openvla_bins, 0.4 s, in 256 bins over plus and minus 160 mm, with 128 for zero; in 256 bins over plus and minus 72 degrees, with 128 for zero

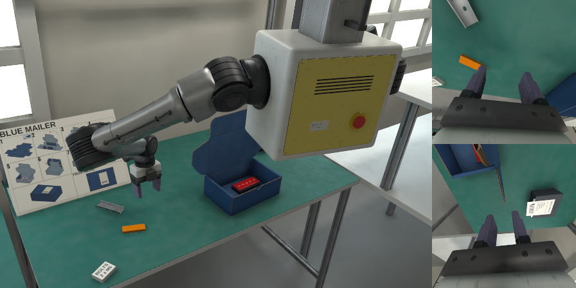R 222 -120 1603, -7 87 49, -62 -42 66, 31. L -241 160 1387, 0 91 41, 78 -26 57, 63. Base. Camera 1733, 7 -87 -49

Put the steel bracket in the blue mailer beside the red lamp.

128 128 128 128 128 128 85 56 144 140 131 95 109 172 128 128 128
